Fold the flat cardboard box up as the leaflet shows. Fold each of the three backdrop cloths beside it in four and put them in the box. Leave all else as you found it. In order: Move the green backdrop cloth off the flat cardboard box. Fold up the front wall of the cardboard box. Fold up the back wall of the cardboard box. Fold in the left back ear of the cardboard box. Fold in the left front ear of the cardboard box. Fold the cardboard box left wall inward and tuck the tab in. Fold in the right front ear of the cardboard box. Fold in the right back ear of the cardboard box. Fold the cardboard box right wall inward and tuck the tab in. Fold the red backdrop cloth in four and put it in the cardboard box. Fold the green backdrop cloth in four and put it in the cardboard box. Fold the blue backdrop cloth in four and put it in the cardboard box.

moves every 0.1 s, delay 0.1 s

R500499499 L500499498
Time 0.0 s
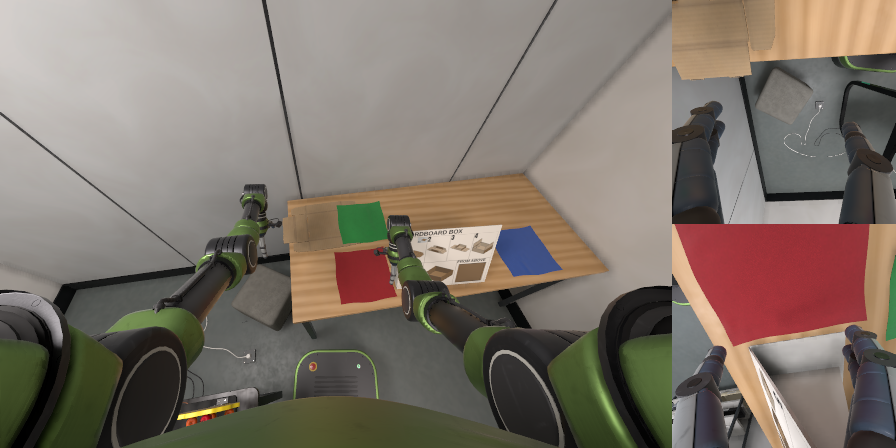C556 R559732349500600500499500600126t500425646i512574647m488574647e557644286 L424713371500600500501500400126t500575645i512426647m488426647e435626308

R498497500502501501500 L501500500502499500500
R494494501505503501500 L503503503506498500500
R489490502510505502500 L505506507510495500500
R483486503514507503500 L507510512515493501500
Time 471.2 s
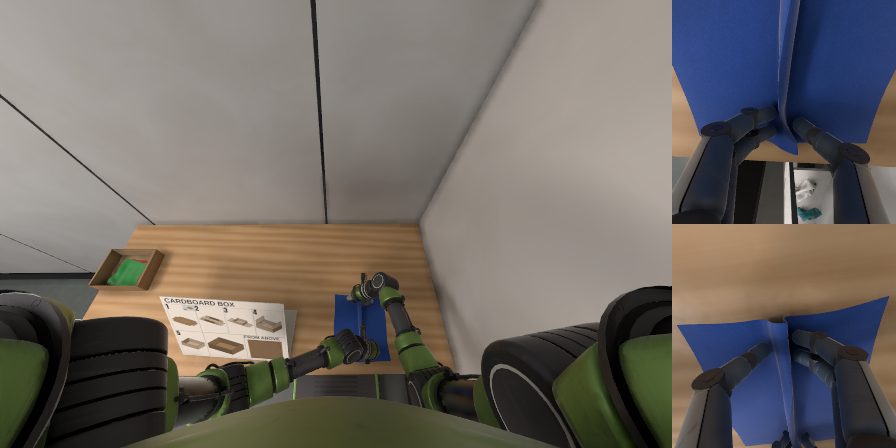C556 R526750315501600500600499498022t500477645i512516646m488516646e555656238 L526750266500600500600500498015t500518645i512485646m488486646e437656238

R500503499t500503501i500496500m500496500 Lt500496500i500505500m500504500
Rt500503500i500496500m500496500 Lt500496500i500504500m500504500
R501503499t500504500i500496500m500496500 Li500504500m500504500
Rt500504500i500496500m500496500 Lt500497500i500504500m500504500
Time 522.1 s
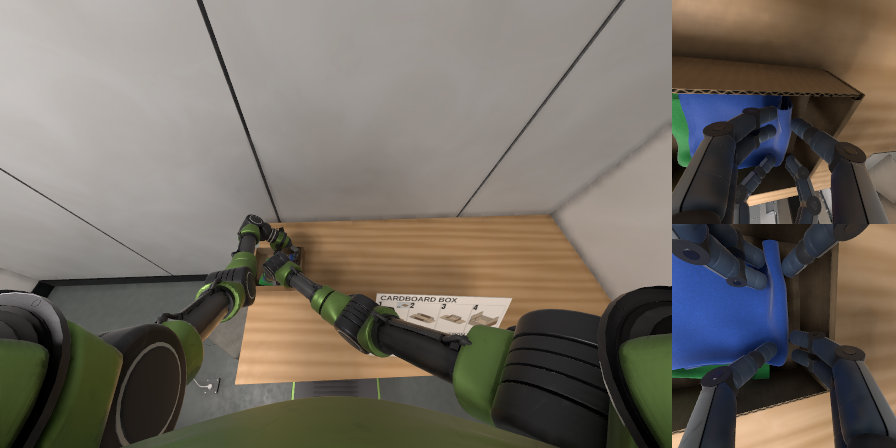C556 R452729336532591526593464508015t500484645i512515646m488515647e514640273 L450729357528594479596474508015t500516646i512485647m488485647e434639293

R502493499501501496500 L503493499500501496500
R501489498500501502500 L501488500500501501500
R499483498500501507500 L499483500500501505500
R498480497499501510500 L498480499500501507500
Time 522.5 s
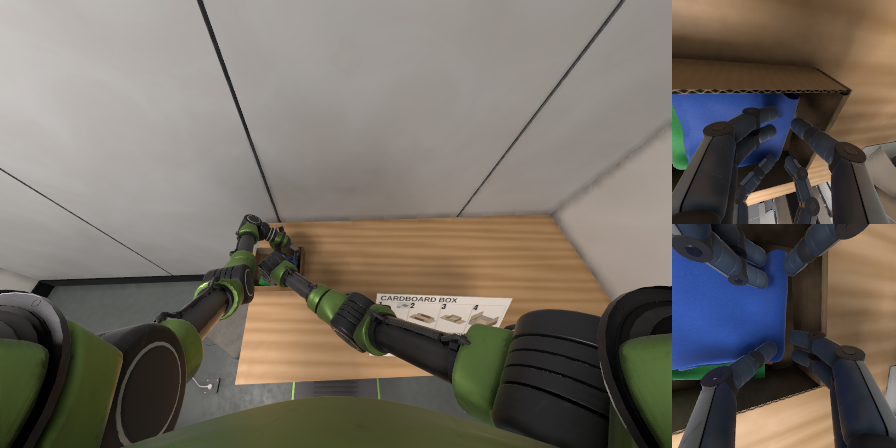C556 R452726335534590526593463507015t500484645i512515646m488515647e515640272 L450726357529593479596472507015t500516646i512485647m488485647e434639292

R496478497499502511500 L497478499500502508500
R494479497499502512500 L495478500500502509500
R492480497498502512500 L493479501500502509500
R490480497498502513500 L491480501501501509500
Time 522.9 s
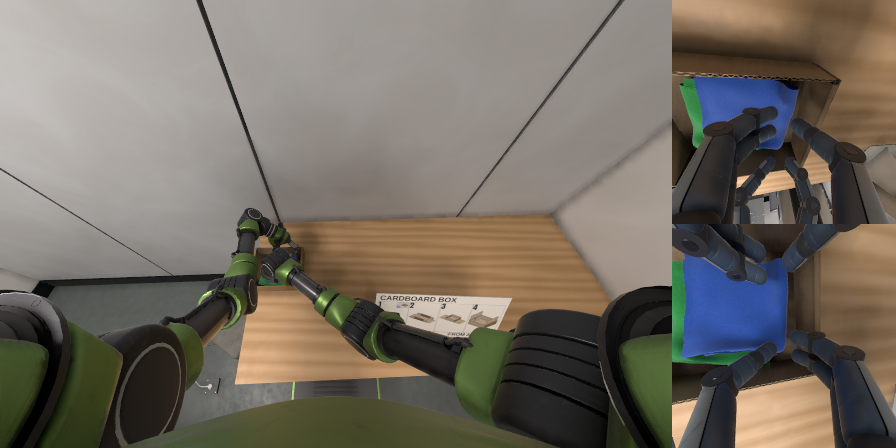C556 R449720335522594524597476505015t500484645i512515646m488515647e520644269 L448720357520596478598481505015t500516646i512485647m488485647e436643288

R489481497497502513500 L490481501501501509500
R489483497498502512500 L490483501502501508500
R491487497498502510500 L491487500501501507500
R493491497498502507500 L494491500501501505500
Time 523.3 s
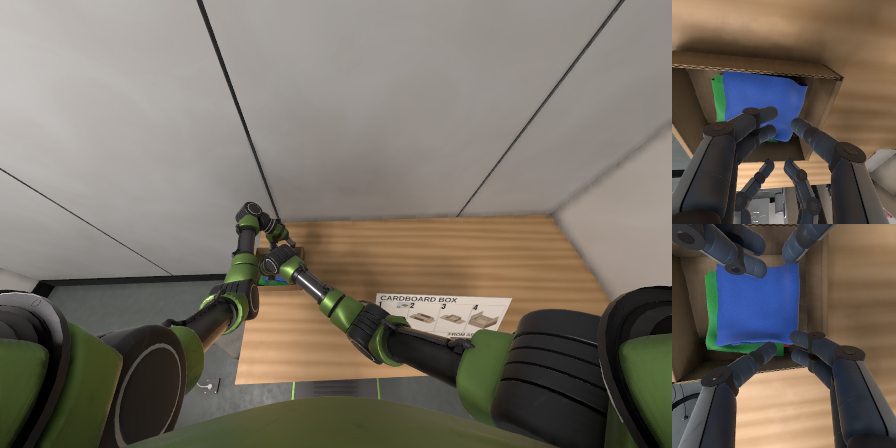C556 R445714334510597522599489504015t500484645i512515646m488515647e523646268 L444715358511597480599490504015t500516646i512485647m488485647e437644285

R496494498499501504500
hold
hold
hold
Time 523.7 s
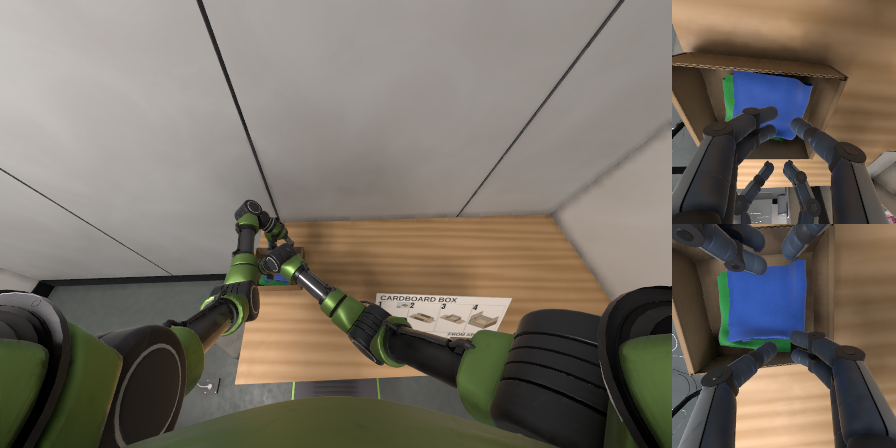C556 R444713334507598520600492503015t500484645i512515646m488515647e524646268 L443714358508598480600492503015t500516646i512485647m488485647e437644285

hold
R505495495499500501500t500491500i500509500m500509500 Lt500508500i500492500m500492500
R509490490t500483500i500518500m500517500 Lt500517500i500483500m500484500
R516483482497500502500t500476500i500523500m500523500 Lt500524500i500478500m500478500
R521478476497500503500t500473500i500527500m500527500 Lt500527500i500474500m500474500
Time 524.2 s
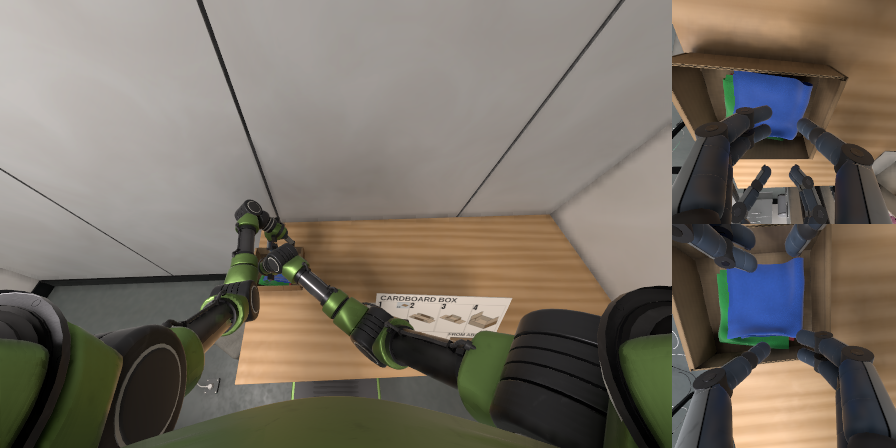C556 R446711331506598519600493503044t500469646i512529647m488529647e527648265 L443713358508598480600492503042t500531646i512471647m488472647e437644285

R526477471496500503500t500473500i500528500m500528500 Lt500527500i500472500m500471500
R528479468496500503500t500472500i500528500m500525500 L501498498t500525500i500471500m500471500
R529483466496500502500t500476500i500525500m500528499 L499493495501500501500t500527499i500472499m500472499
R529486465497500502500i500515500 L496486491503500502500i500483500m500484500
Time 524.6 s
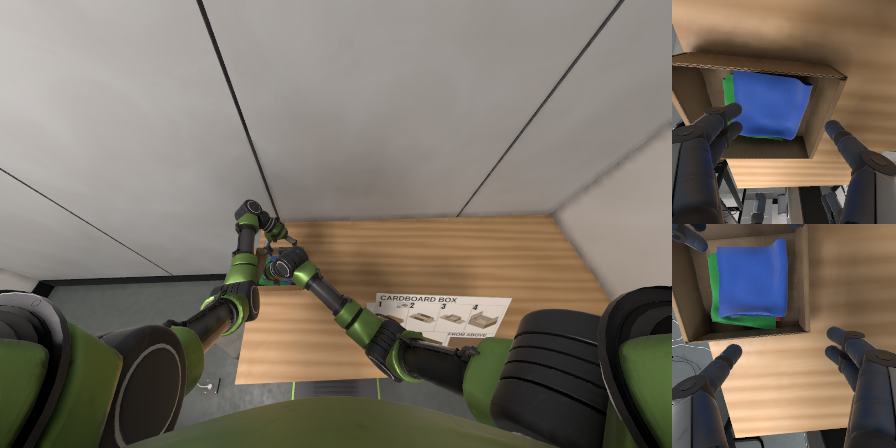C556 R454704322502599515600497503110t500435646i512563647m488562647e536652258 L443713358508598480600492503109t500563646i512437647m488437648e437644284

R529488464497499501500t500491500i500510500 L494478484505500503500t500511499i500490499m500490499
R529489464497499501500t500495500i500506500 L493472476506500504500t500504500i500495500m500496500
R530490463497498501500 L496473467507500504500
R530491463 L500477461508500504500
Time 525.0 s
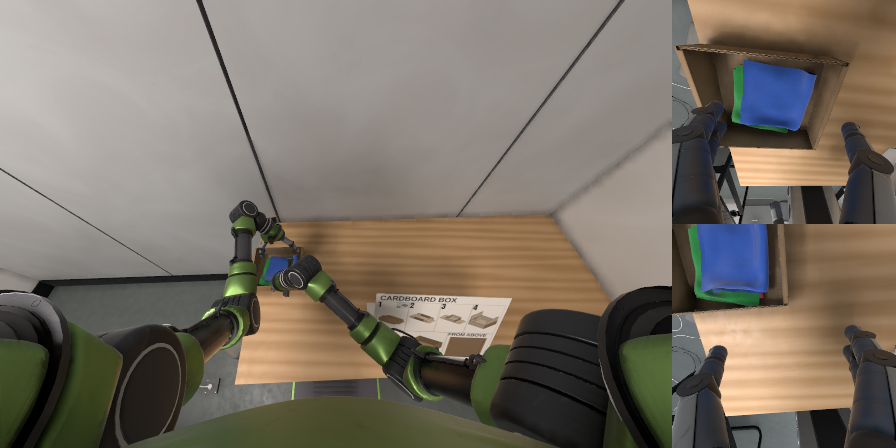C556 R462701312501599513600499504126t500425646i512574647m488574646e544655251 L441707353505599485600495503126t500575646i512426647m488427647e438648278

R530493463498498501500 L504483457509499503500
R530495463498499501500 L507487455509499503500
R530497463497499500500 L508490454509499502500
R530498463497499500500 L509492453508499502500
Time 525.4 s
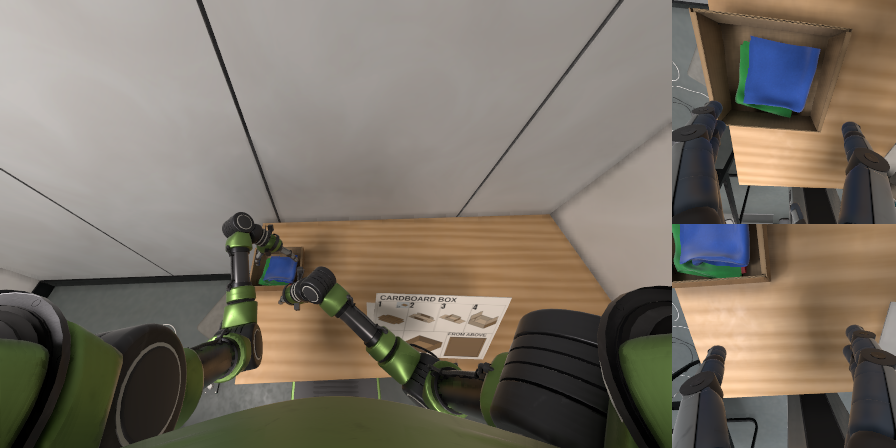C556 R473699299499599510600500506126t500425646i512574647m488574646e557656240 L442701339501600497600499504126t500575646i512426647m488426647e442655256

R530498463497500500500 L509495453507499501500
R530499463497500500500 L510496453505499501500
R530499463497500499500 L511498454
R530500464497500499500 L511499455502499501500
